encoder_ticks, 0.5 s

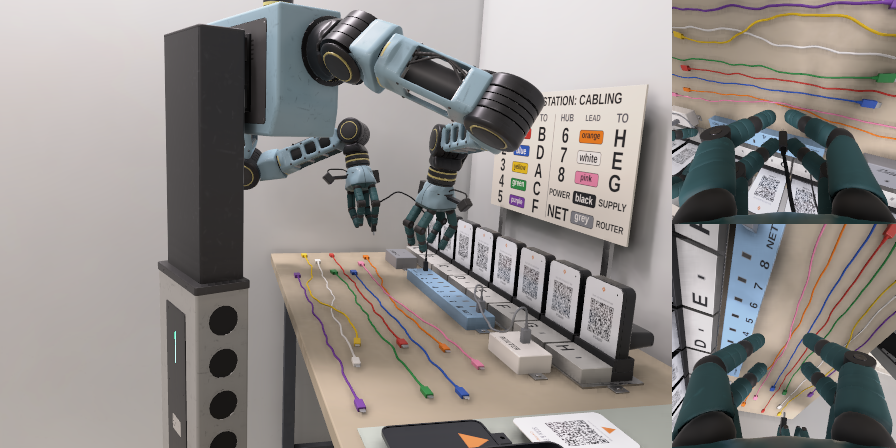R joints 44 63 -73 128 64 -72 -118, 335 -168 157, 0 20 -98, -100 0 0, 38, tips 19 -27 131, 19 27 131, -19 27 131, -19 -28 131. L joints 11 23 -42 124 39 -100 -53, 320 34 169, -2 -31 -95, 33 89 -30, 8, tips 19 8 129, 19 -16 128, -19 -12 131, -19 11 132. Torso joints 840. Base. Camera -514 -1036 407, 56 81 -18, 82 -57 3
2543,2769,1218,3503,2779,1226,709,38,19,-27,131,19,27,131,-19,27,131,-19,-28,131,2170,2307,1573,3459,2487,907,1441,8,19,8,129,19,-16,128,-19,-12,131,-19,11,132,840,0,0,2048

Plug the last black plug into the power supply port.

2543,2769,1218,3503,2779,1226,709,39,19,-28,131,19,27,131,-19,28,131,-19,-28,131,2170,2307,1573,3459,2487,907,1441,0,19,5,128,19,-12,128,-19,1,126,-19,-3,126,840,0,0,2048
